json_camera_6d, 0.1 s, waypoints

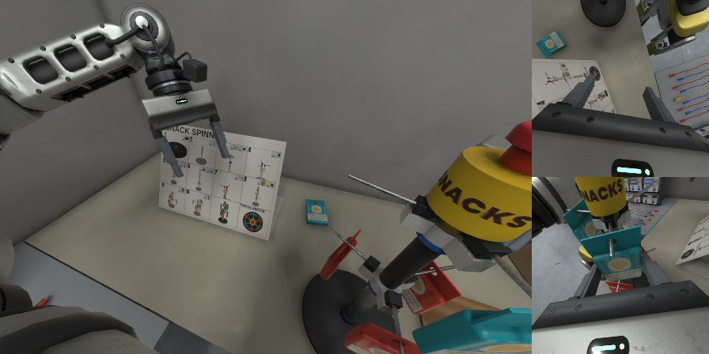R 256 52 226, -82 57 -3, -43 -58 69, 69. L -125 -32 348, 27 90 33, -77 41 -49, 86. Base. Head 20 40. Camera 503, 0 -77 -64
{"right": {"position": [0.256, 0.052, 0.226], "rotation": [-0.376, -0.575, -0.727, -0.434, -0.584, 0.686], "gripper": 0.069}, "left": {"position": [-0.125, -0.032, 0.348], "rotation": [0.583, 0.122, -0.803, -0.766, 0.412, -0.493], "gripper": 0.086}, "base": [0.000, 0.000, 0.000], "head": [0.348, 0.700]}

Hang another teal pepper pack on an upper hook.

{"right": {"position": [0.256, 0.052, 0.225], "rotation": [-0.376, -0.575, -0.727, -0.435, -0.583, 0.686], "gripper": 0.059}, "left": {"position": [-0.125, -0.032, 0.348], "rotation": [0.583, 0.117, -0.804, -0.766, 0.410, -0.495], "gripper": 0.086}, "base": [0.000, 0.000, 0.000], "head": [0.336, 0.699]}
